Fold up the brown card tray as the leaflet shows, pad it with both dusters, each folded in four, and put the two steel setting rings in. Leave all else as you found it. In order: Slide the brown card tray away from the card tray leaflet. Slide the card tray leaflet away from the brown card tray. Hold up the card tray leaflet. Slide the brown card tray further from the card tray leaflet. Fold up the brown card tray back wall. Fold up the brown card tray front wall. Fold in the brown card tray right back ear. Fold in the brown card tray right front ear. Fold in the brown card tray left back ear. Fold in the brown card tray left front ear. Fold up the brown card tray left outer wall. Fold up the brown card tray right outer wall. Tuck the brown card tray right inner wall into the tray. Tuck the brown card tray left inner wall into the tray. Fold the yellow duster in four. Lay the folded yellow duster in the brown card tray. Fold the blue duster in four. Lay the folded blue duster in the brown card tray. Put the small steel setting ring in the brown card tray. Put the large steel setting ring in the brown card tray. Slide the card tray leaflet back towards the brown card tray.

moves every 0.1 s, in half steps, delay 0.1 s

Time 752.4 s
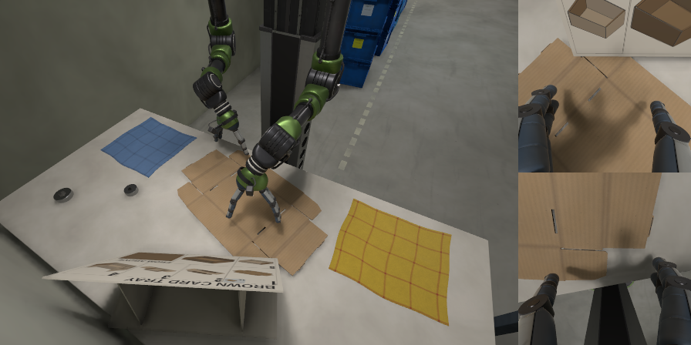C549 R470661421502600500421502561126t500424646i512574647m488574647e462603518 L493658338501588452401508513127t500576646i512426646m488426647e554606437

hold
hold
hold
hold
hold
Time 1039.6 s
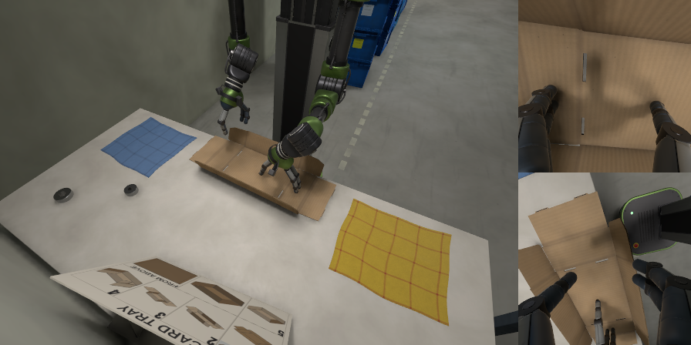C549 R473643430500600499569500572079t500451646i512547647m488547647e478621521 L515671383500600499414500552127t500575646i512426646m488426647e566621452

hold
hold
hold
hold
Lm500507503
R499500498499504498500
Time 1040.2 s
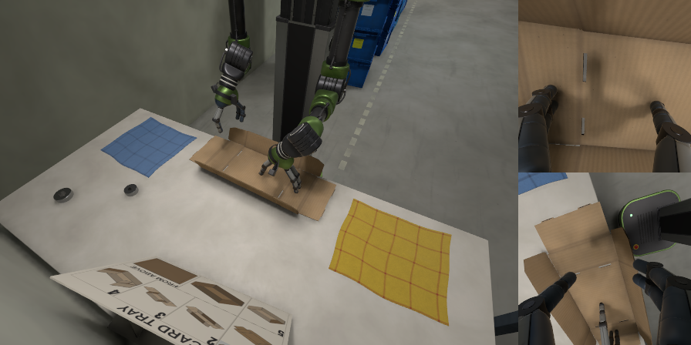C549 R471642430500600500570500572080t500450646i512548647m488548647e478621522 L516671383500600499415500552127t500575645i512426646m488426646e566621453

R497498497498508492500 L507520510
R494494495494516487500t500499500i500501500m500501500 L508518512m500508503
R491492497490524480500 L511518513
R489490497488530475500i500502500m500502500 L512518517
R489490497487532473500t500499500 L514518519
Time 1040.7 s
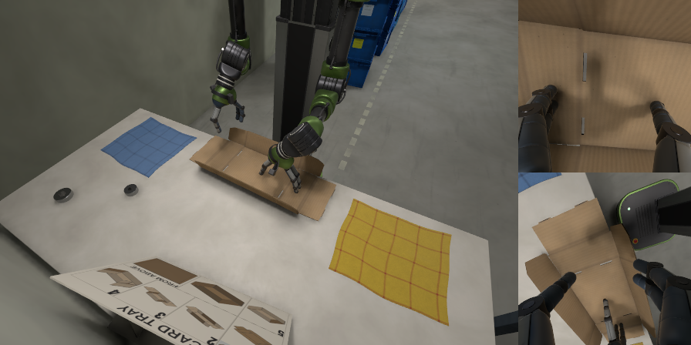C549 R469641429509600495577496564081t500450646i512548647m488548647e478621522 L516671384500600499415500552127t500575645i512426647m488426646e567621454

R488490495487534473500t500498500i500502500m500502500 L515518520i500502501
R488492495489534472500 L514518519
R487492493490534474500t500498500i500502500m500502500 L514518519
R487492493490534474500 L514518519
R488490495490534474500i500502500m500502500 L515516520
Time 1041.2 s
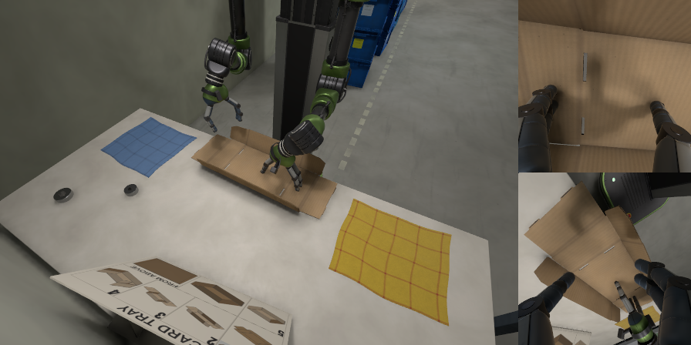C549 R467639428527595482588483544086t500448646i512551647m488551647e478621522 L517671386500600499415500552127t500575645i512426647m488426646e568621456

R489492497490536474500t500499500 L515516522
R488492495490536474500t500498500i500502500m500502500 L512516519
R488494495490536474500
R486494496492536475500 L507516510m500508503
R486494496492536475500
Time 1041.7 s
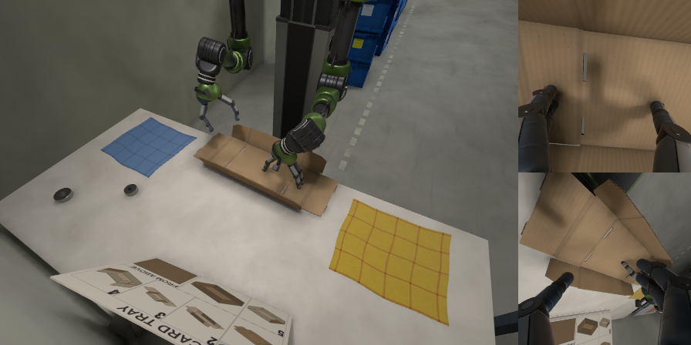C549 R464638426538586466592467521090t500446646i512553647m488553647e479621524 L519671388500600499415500552127t500575645i512426647m488426646e569621458

R488494495492536475500t500499500i500502500m500502500
R488494495492536475500
R488494495492536475500t500498500i500502500m500502500
R488494495494536475500 Lm500508503
R486496496494536475500t500498500i500501500m500501500
